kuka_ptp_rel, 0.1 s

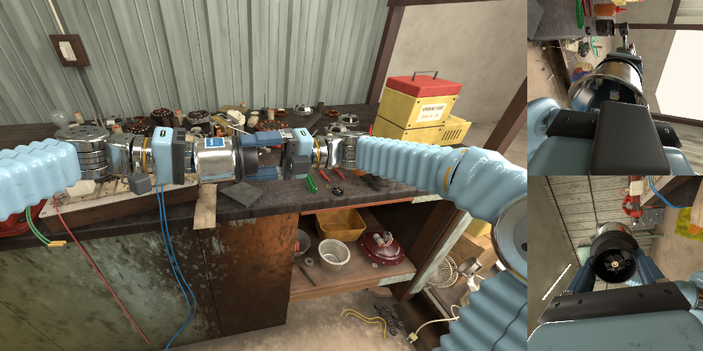R joints 7 6 10 104 72 81 157, 443 -54 191, -1 100 2, 10 2 -100, 70. L joints 9 6 26 101 60 64 -15, 444 -13 192, 5 -98 -20, -16 -20 97, 20. Torso joints 255. Camera 59 -16 416, 81 -15 -57, -18 -98 0

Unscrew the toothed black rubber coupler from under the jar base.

R: GRIP(59.9)
L: PTP_REL {A1 -0.11, A2 0.15, A3 -0.10, A4 -0.16, A5 -0.09, A6 0.44, A7 2.41}
L: GRIP(10.7)
